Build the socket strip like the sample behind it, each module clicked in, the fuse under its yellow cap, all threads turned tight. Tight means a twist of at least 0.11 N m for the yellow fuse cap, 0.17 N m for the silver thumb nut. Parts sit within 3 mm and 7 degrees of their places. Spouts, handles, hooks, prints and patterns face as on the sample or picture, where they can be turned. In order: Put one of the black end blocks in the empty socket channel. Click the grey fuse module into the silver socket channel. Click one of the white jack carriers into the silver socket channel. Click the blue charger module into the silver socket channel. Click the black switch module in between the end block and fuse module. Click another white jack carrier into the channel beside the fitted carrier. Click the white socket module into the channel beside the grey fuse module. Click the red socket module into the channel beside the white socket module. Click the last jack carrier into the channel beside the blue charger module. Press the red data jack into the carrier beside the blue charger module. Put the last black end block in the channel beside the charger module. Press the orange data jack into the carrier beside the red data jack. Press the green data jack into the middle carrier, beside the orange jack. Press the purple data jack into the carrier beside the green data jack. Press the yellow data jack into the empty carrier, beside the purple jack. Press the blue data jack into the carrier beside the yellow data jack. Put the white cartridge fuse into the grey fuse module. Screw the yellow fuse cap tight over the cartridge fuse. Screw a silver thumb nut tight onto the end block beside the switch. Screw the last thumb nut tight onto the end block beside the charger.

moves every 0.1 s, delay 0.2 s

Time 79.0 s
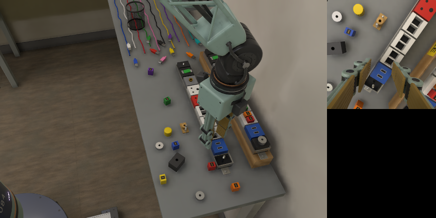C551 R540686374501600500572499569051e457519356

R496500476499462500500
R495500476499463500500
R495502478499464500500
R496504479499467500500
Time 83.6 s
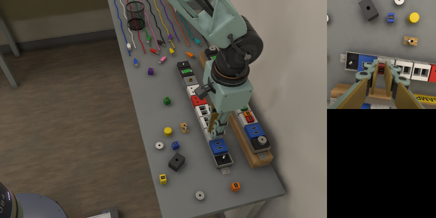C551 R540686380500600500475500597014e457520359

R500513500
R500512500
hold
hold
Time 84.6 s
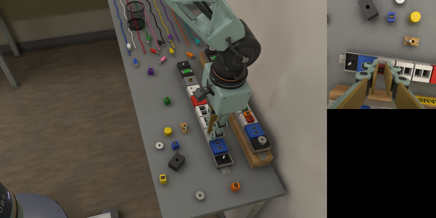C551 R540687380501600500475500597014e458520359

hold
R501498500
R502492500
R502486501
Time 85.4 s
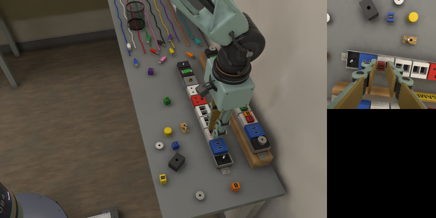C551 R541684380500600500475500597025e457519359

hold
R501500500500500499475
hold
hold
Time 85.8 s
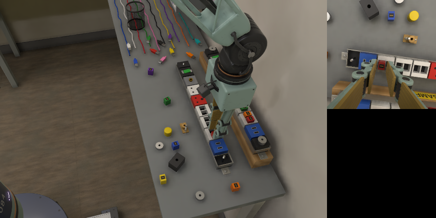C551 R542684381500600500475500597025e457520359

hold
hold
hold
hold
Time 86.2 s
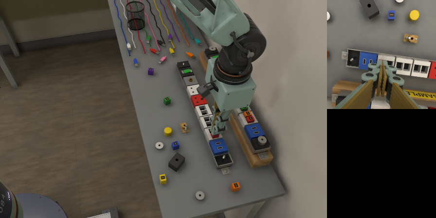C551 R542684381500600500475500597000e457520359

R500501500
R500503501
R499507500
R499511500
R500514500
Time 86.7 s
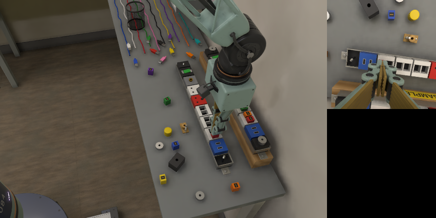C551 R542685381500600500475500597000e457520359

R500518500
R500523500
R500525500
R500525500
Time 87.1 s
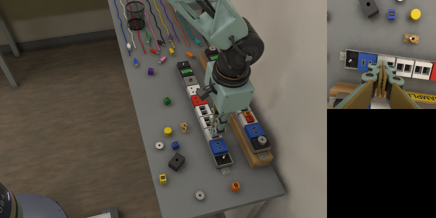C551 R542687381501600500474500597000e459521359

R500526500
R500527500
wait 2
R500519500
R500511500
R498500499500502501500
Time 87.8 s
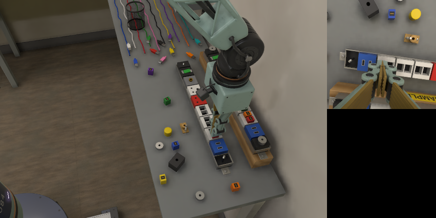C551 R542687381501600500474500597000e459521359

R494490496500506500540
R481488487500516500540
R469491478500527500540
R459501470500535500540
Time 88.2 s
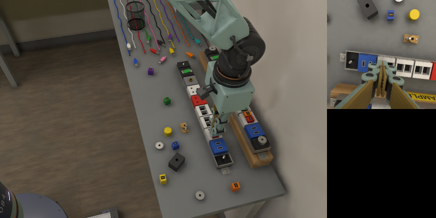C551 R541686380500600500478500598000e458520359

R454505467500539500540
R453508467500540501527
R458510470500537502500
R470508478499527502500
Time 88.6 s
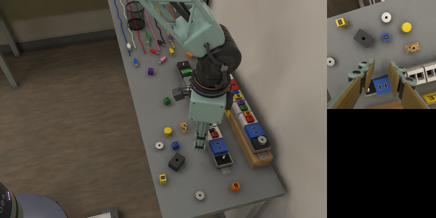C551 R526684369502600500523499597042e449511353

R482505487499515502500
R493502495499506502500
hold
hold
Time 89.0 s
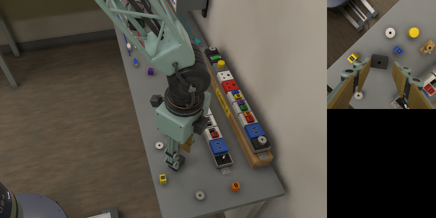C551 R513687360502600501558498581054e444507348

hold
R500502500
R500505500
R500509500
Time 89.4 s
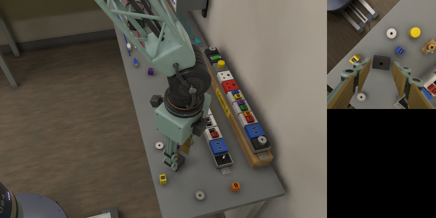C551 R512688359500600500561500579054e444507348

R499512500
R500510500
R500507500
hold
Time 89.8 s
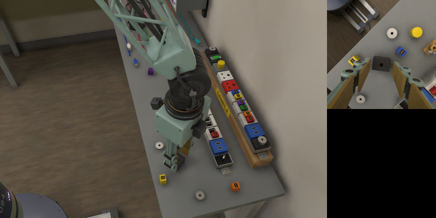C551 R512691359500600500561500580054e447509348

hold
hold
R500500500500500500479
hold
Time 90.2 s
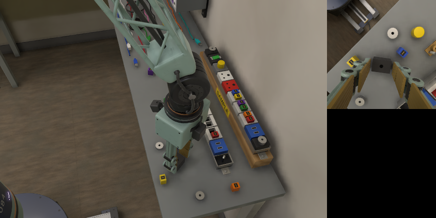C551 R512693359500600500561500580054e448510348

hold
hold
hold
hold
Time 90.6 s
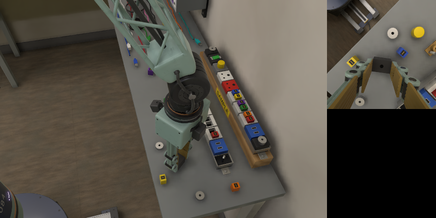C551 R512693359500600500561500580043e448510348

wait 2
R502494500500501500500
R507486500500504500500
R521474501500511500500
R536468501500519500500
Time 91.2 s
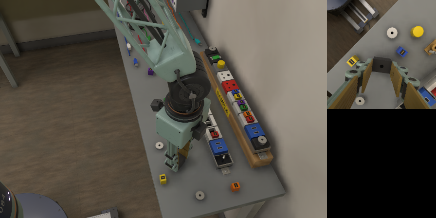C551 R512692359500600500561500579043e447509348

R549474502500526500500
R555487502500529500500
R556499503500530499500
R551501502500527498500
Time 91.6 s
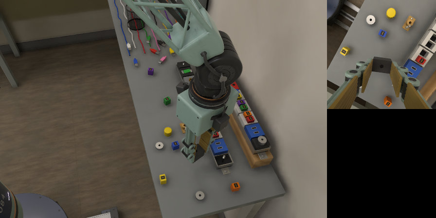C551 R525680360499600500578500562043e447509347

R537504502500520497500
R522505501500512497500
R509504500
hold
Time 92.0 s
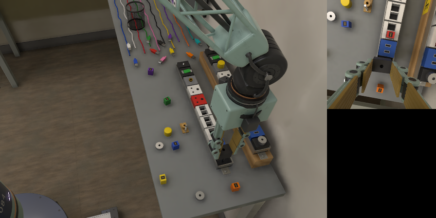C551 R545680361498600500596502530043e458518348

hold
hold
hold
R499501500
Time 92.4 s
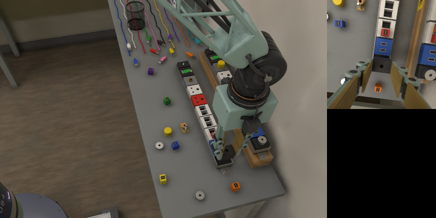C551 R547681361501600500597499525043e459519348

R499504500
R499508500
R500514500
R500517500
R501518500
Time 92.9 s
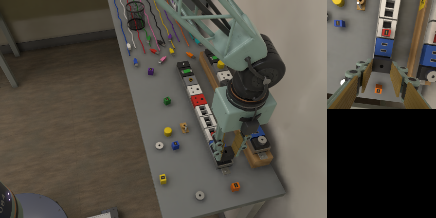C551 R547684361500600500597500525043e459520348

R500515500
R500511500
R500507500
hold
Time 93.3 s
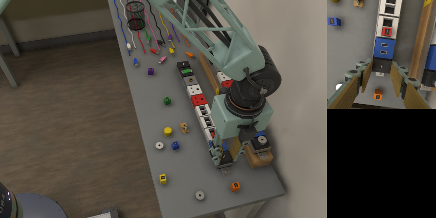C551 R547691361500600500597500525043e463523348

hold
hold
R500502500500500500510
R500502500500500500509
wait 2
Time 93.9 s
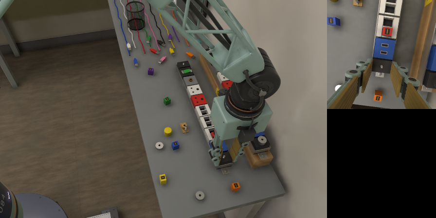C551 R547691361500600500597500525043e464524348

hold
hold
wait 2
R500493500
R501487498
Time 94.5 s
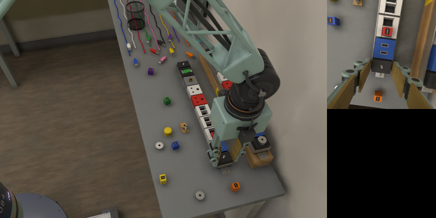C551 R547692361500600500597500525052e464524348

R503485490500501500500
R507490479500502500478
R511497465500503500500
R513501458500503500500
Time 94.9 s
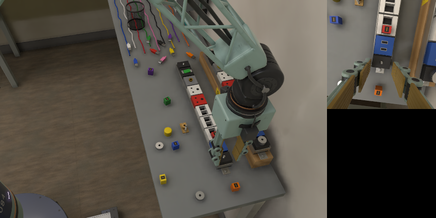C551 R548687358500600500597500525052e462522347

R511506464500503500500
R507507478
R503504491499501500500
hold
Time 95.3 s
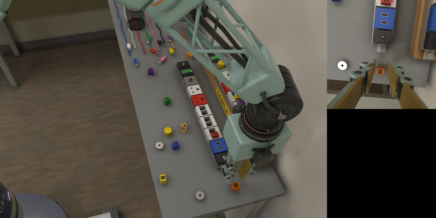C551 R553688343500600501598500521030e465524339

R499500500
hold
hold
hold
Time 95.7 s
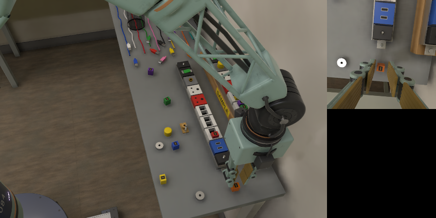C551 R553689342500600500598500520030e466525337

R500502500
R500504500
R500508500
R500511500
R500510500
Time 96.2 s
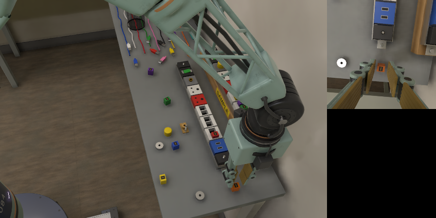C551 R553689342500600500598500520030e466525338

R500506500
R500502500
R500501500500500500479
hold
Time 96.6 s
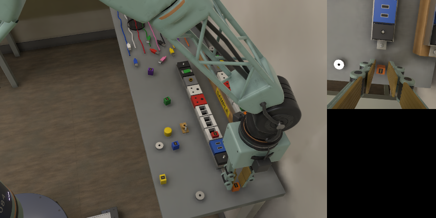C551 R553693342500600500598500520030e468527338

hold
hold
hold
hold
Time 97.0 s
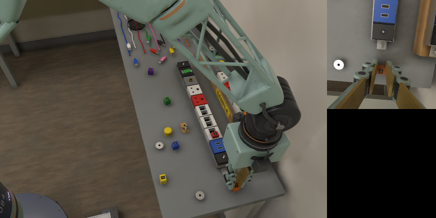C551 R553693342500600500598500520019e468527338

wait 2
R499493502
R498485507
R494473521
R491467535500499500500
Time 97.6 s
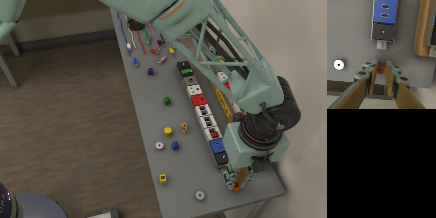C551 R553693342500600500598500520018e467526338

R488472548499498500500
R486484553500498501500
R485496556500498501500
R485499555501498501500
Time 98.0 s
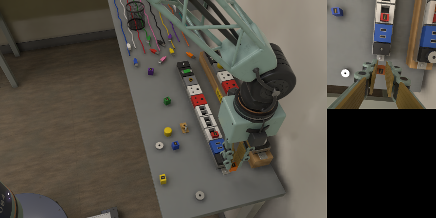C551 R549681355501600500598499521018e460519345

R485501554501498501500
R487503548502498501500
R490504535
R495505520
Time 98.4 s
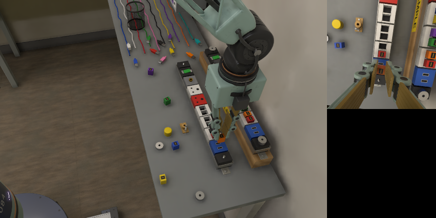C551 R543679378500600498597500524018e456518358

R498503508
hold
hold
hold
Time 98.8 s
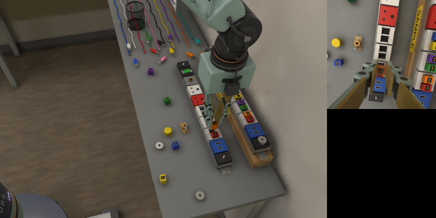C551 R540681388500600499597500525018e455518363

R500503500
R500506500
R500511500
R500513500
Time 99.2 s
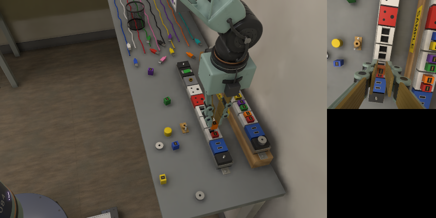C551 R540681388500600500597500525018e455519363

R500512500
R500508500
R500505500
hold
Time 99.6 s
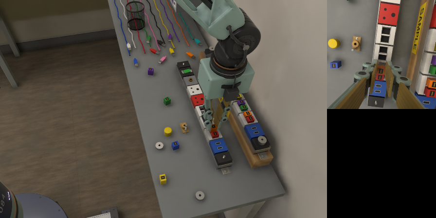C551 R540686388500600500597500525018e457521363

R500505500500500500500
hold
hold
hold
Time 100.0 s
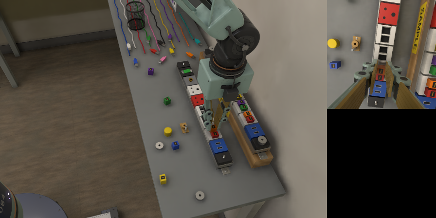C551 R540686388500600500597500525018e457521363

R500504500500500500510
hold
hold
hold
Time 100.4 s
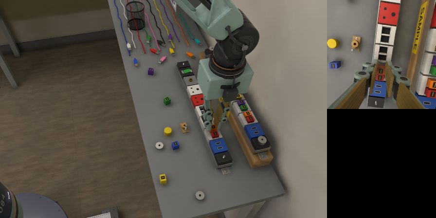C551 R540686388500600500597500525018e457521364

hold
hold
R500495499
R501487497
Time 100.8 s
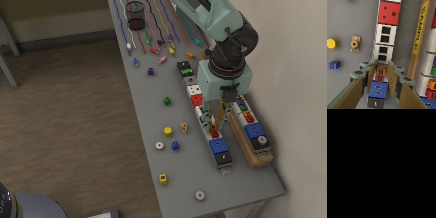C551 R540687388500600499597500525029e458521364

R501485496
R502491494
R502498495
hold
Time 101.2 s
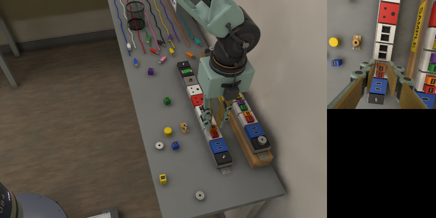C551 R540683387500600500597500525029e456519363

hold
hold
R500500500500500500471
hold
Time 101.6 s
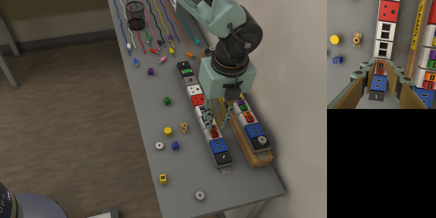C551 R541683385500600500597500525029e456519362

hold
hold
hold
hold
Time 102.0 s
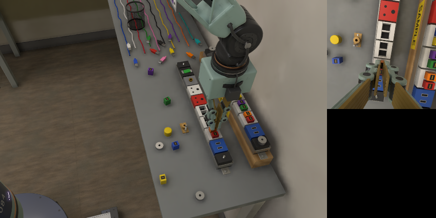C551 R541683385500600500597500525000e456519362

R500501500
R500502500
R500506500
R500509500
